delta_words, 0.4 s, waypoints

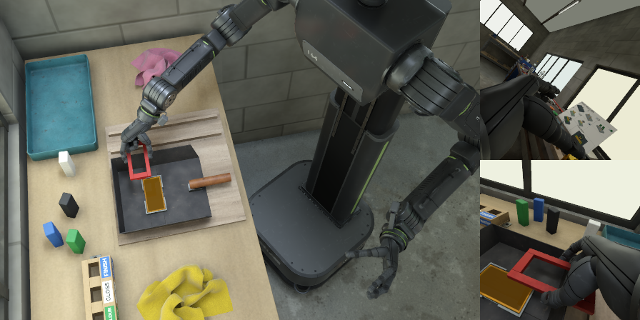R -262 1257 741, 11 87 -49, -97 0 -22, 36, tips 13 6 104, 13 72 105, 5 38 53, -8 35 48, -18 35 43. L 293 1102 361, -94 -1 -34, -33 26 91, 81, tips 13 10 103, 18 -89 104, 3 -89 105, -11 -90 102, -24 -88 86. Base. Camera 1344, 2 86 51, 100 -2 0

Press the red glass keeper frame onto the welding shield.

R right 40 down 30 near 65 tipaway 1 close 15t500513500i500488500m500500501r500500500l500500500 L right 0 tipaway 0 B500500500
